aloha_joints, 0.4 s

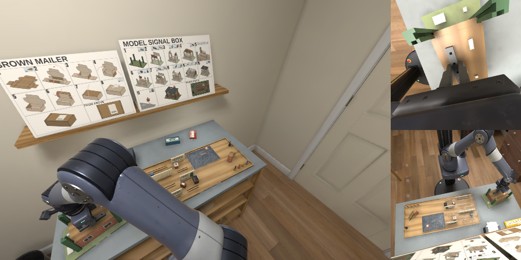R joints -44 50 75 0 55 -57, 437 359 90, 0 0 -100, 98 18 0, 16. Torso joints 516. Base. Camera 16 112 755, 68 -39 -62, -50 -87 0
[-0.761, 0.871, 1.301, 0.000, 0.968, -0.996, 0.14, 0.516, 0.000, 0.000, 0.000]

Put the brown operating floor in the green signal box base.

[-0.761, 0.871, 1.299, 0.000, 0.970, -0.996, 0.28, 0.516, 0.000, 0.000, 0.000]
